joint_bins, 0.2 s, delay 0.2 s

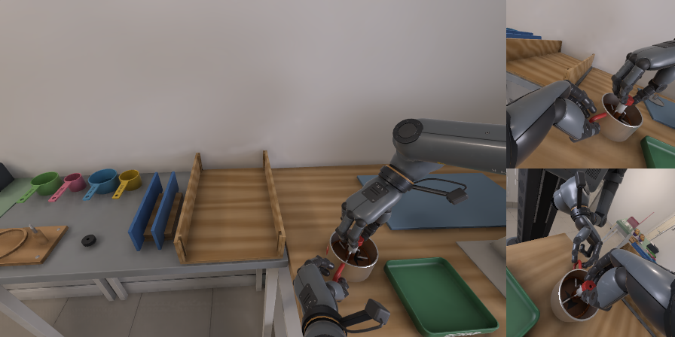R joints 100 77 -101 105 145 -68 -87, 487 -188 93, 1 0 -100, -45 89 0, 17, tips 17 30 123, 25 63 125, 6 64 124, -14 43 56. L joints 22 11 -77 115 -38 -92 140, 420 -133 47, 54 -61 -57, -75 -66 0, 18, tips 17 -29 123, 25 -64 125, 6 -64 124, -13 -40 66. Torso joints 587. Base. Camera 137 9 518, 81 8 -59, 10 -99 0

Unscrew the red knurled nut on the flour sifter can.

129 133 127 133 127 138 140 56 129 126 128 128 130 128 128 130 128 128 128 128 128 128 128 128 128 128 128 48 128 128 128 128 128 128 128 128 128 128 128 128 128 128 128 128
